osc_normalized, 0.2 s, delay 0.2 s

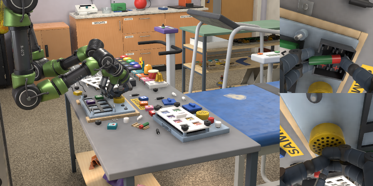R 469 -90 848, 5 45 -89, -99 11 0, 0, tips 0 -4 126, 12 3 128, -12 4 131. L 453 -24 841, 1 0 -100, 98 19 1, 38, tips 0 29 144, 12 -27 146, -12 -26 146. Base. Camera 69 -1721 1387, 28 91 -30, 95 -30 -3

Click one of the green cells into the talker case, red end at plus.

[0.000, 0.002, -0.005, 0.000, 0.000, 0.000, 1.00, 0.000, 0.000, 0.000, 0.000, 0.000, 0.000, 0.000, 0.000, 0.000, 0.003, 0.002, 0.016, 0.000, 0.000, 0.000, 0.59, 0.000, 0.009, 0.001, 0.000, 0.000, 0.000, 0.000, -0.007, -0.002, 0.000, 0.000, 0.000]
